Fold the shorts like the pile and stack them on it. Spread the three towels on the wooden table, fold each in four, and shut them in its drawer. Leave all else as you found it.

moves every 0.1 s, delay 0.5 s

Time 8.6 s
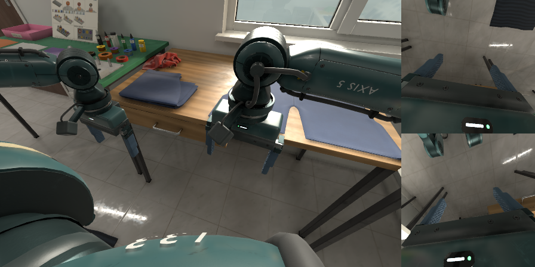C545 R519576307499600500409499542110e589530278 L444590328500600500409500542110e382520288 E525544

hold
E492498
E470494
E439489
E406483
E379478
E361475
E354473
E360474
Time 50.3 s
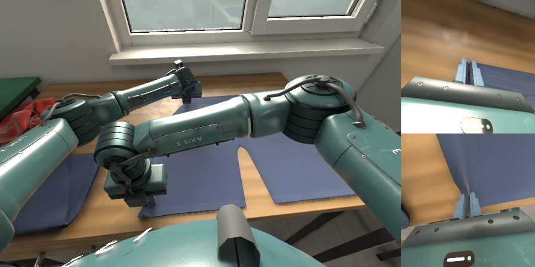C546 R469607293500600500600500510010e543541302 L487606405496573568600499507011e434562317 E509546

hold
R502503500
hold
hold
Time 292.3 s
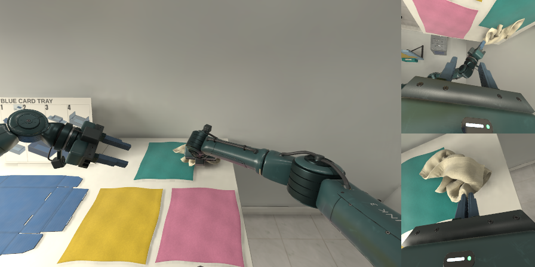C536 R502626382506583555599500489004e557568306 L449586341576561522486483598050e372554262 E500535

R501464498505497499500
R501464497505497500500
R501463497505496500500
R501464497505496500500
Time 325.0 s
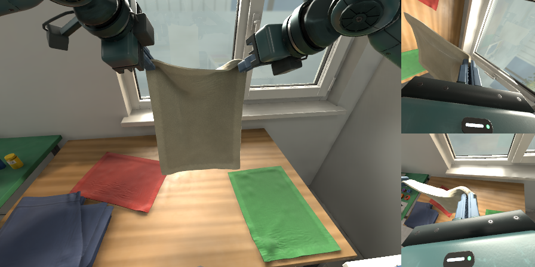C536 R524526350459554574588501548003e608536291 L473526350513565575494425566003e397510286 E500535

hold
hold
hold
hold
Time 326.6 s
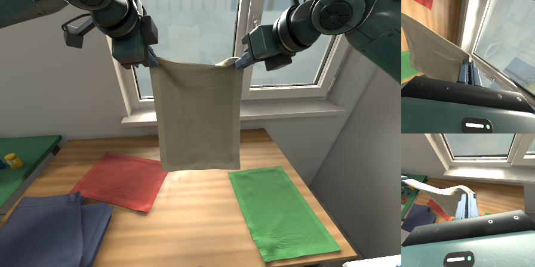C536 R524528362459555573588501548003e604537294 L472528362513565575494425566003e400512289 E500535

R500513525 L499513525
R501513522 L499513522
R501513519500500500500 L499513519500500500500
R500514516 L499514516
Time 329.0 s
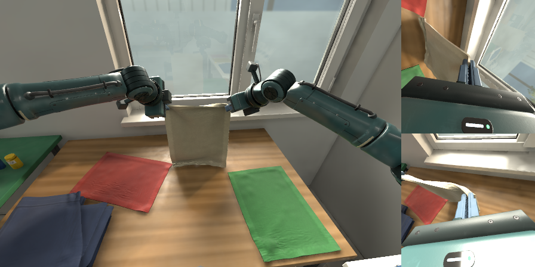C536 R524572386460562567586500551003e598555297 L470572386512565575495425566003e404533299 E500535

R500522475497498498500 L500522476500500502500
R499522475497498498500 L500522475
R499522475498497498500 L500522475500499501500
R500522475498497498500 L500523475
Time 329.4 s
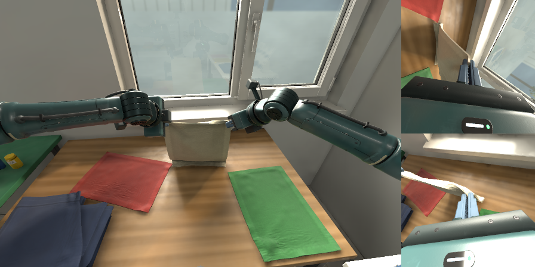C536 R524582375459566563584500554003e604559293 L471582375510565575495425566003e400537297 E500535

R500522475497497498500 L500523476500499501500e497509498
R500523475497498498500 L500522476
R500523475497498498500 L501522475499500501500
R500522475497497498500 L500523475
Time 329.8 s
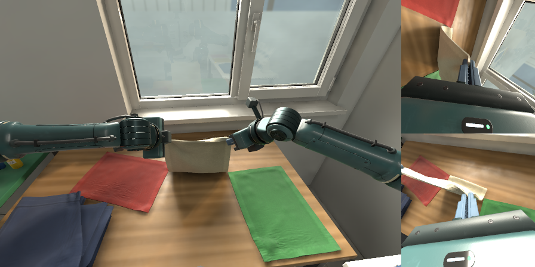C536 R524592364459569559582500557003e608563288 L471592364508566575496425566003e397542295 E500535

R500522475497497498500 L500523476500499501500
R500522475498497499500 L500523475500499502500
R500522475498497499500 L500522475
R500522475497498498500 L500522475500499501500
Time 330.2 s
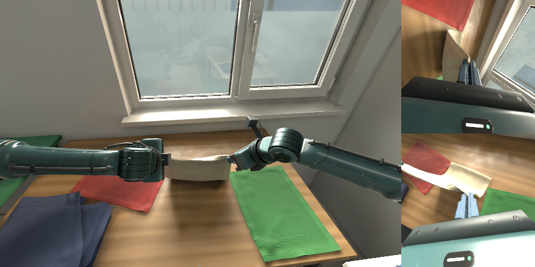C536 R524602353459573555580500560003e611566284 L471602352507565575496425566003e396547294 E500535

R500522475497498498500 L500523475e505515500
R500523475498497498500 L500523475500500501500
R500523475498497498500 L500522476500500501500
R500522474497497498500 L500522475500499501500
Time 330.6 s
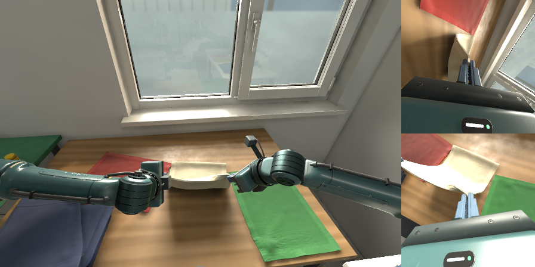C536 R524611341459576551577500563003e614569279 L471612341505566575498425566003e396554293 E500535

R500522474497498498500 L500523475500499501500
R500522475498498498500 L501523475500500501500
R500522475498497497500 L500522475500500501500
R500522475497497498500 L499523475500499502500e509518497
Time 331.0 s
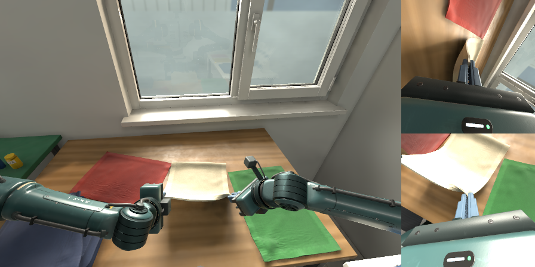C536 R525621330459579546575500566003e616572275 L470621330504566575498425566003e398561293 E500535

R500522475497498498500 L500523476e511518497
R500522475498498498500 L501522475
R500521476498497498500 L500521476500500501500
R500512486 L500513486
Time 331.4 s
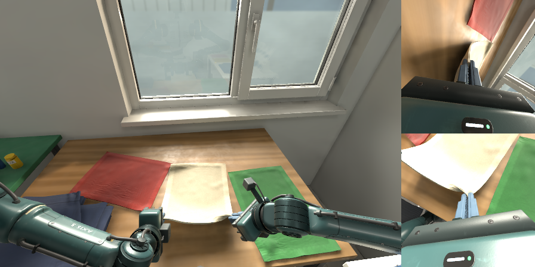C536 R525631319460582542573500568003e616576271 L471631319502566575499425566003e400570291 E500535

R500504495
L500500500
hold
hold
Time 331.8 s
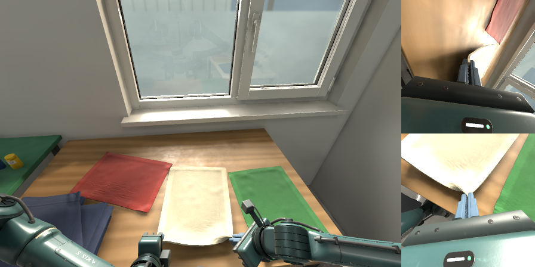C536 R524642308462584538571500571003e616580267 L471642308501566575499425566003e404579289 E500535

E500506
E500522
E500539
E500543
hold
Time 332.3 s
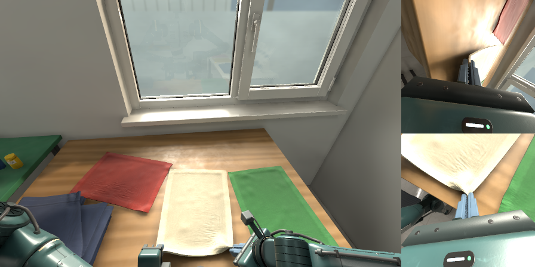C536 R524645304462585536569500572003e616581266 L471645304500566575500425566003e405582288 E500535

hold
hold
hold
hold
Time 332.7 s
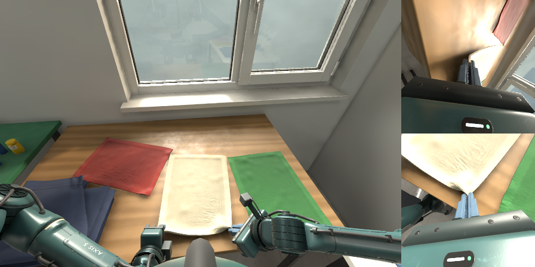C542 R525643305462585536569500572003e616579267 L471643305500566575500425566003e405580289 E500541

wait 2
R500503498498500498500 L500502499498499500500
R500506496496500496500 L499503497497499500500
R500506496496500495500 L499503497497500500500
R501505496496500495514 L500502498497500500506
R501504497497500497508 L500501500
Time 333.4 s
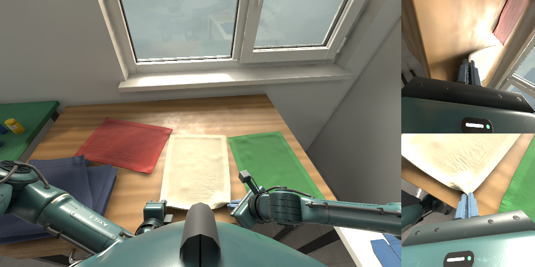C546 R525641306462585536570500572003e616577267 L471641306500566575500425566003e405578289 E500546

R500502498499500499517 L500499501499500500510
R500501499 L499498501
R501501499500500500518 L500498501500500500508
L500498502
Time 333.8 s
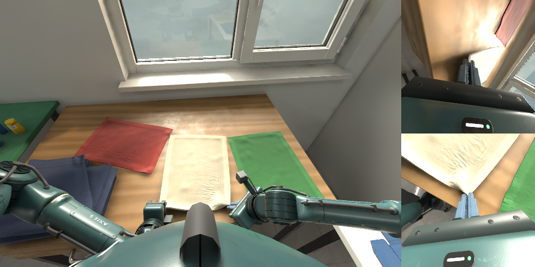C546 R525643305466588533570500572003e614578269 L470642305500568573500427568003e405578289 E500546

R501500500500500500508
R500500500
R500500500500500500505
hold
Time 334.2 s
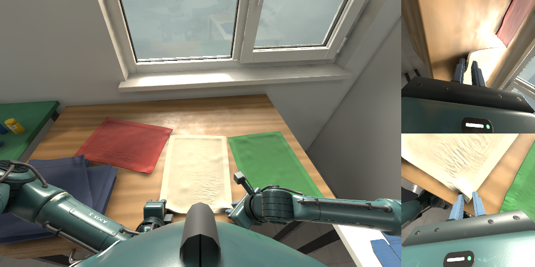C546 R525644304469590531570500572023e613579270 L470642305500570572500428570017e404577289 E500546

R500500499 L499500500
R501497498500502500500 L496500499
R503493496500504500503 L491499497
R505488494500504500500 L486499496e488493496
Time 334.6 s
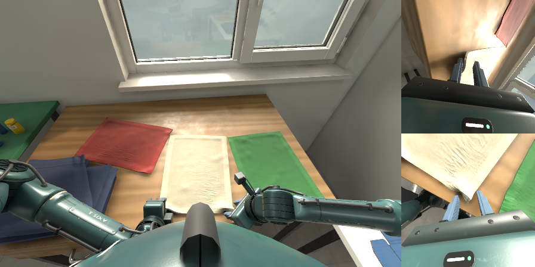C546 R525644304469590531570500572040e614579270 L470641306500570572500428570024e404577290 E500546

R506485493500504500500 L483498496
R507483495500505500500 L482498496e480494488
R507483496500505500500 L483498497499501500503e478495483
R507484498499505499500 L486497499498505504500e482490489
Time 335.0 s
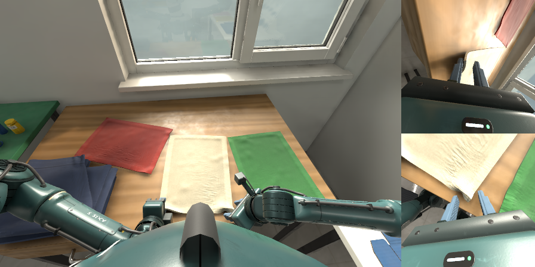C546 R525644303469590531571500571045e614579270 L470641306499570572500428570024e403577289 E500546

R507485500498506499505 L489495502496510508504e486483497
R507485501497507499500 L491492505495512509500e484480497
R507485501498508498500 L491488507494512509504e483480493
R507485500498508498497 L490485510494512510500
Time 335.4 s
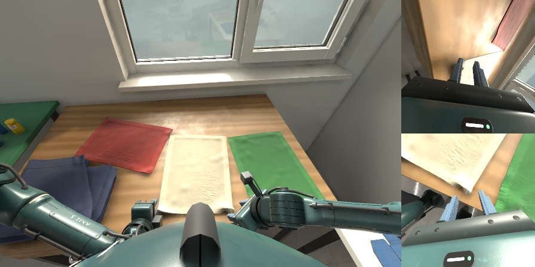C546 R528637301471590533575500566048e616576268 L463640304500570572500428570024e397574286 E500546

R507485501497507499500 L490483512495513510504
R508485502497507499500 L491479514495513509500
R508484502498508498500 L492476517495512509503
R507484502498508498500 L492474520495512509500
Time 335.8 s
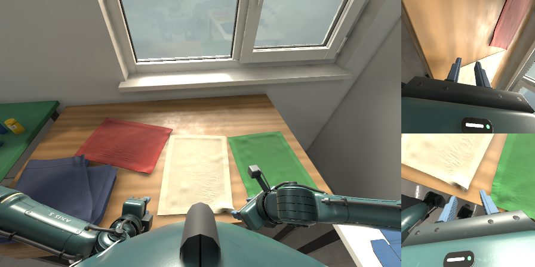C546 R531630300476591533581501558053e618574268 L457638305502574568515433573031e389567282 E500546

R507484503497507499500 L493472522495512509504
R508484504497507499500 L493469524494512509500
R509483505498507498500e500497503 L494467526494512510504e500465502
R508483506498507498500e500494506 L495465527495512510500e503466503
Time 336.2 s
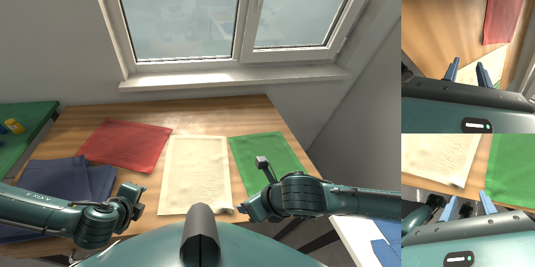C546 R535624301481593532587501549050e619571269 L453630310503579561539443573039e383556281 E500546

R507484505498507499500 L496467527495511509500e504471503
R505490504499505499500 L498479517497507505500e502483501
hold
hold
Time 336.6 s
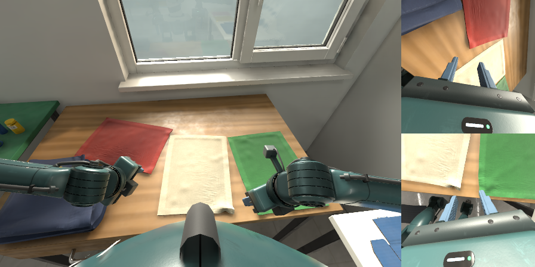C546 R538616302487594530592501538050e619568271 L450618319502584554559456568046e380541280 E500546

L500501500500500500500
hold
hold
R498500500499504501500 L502500502500501500500
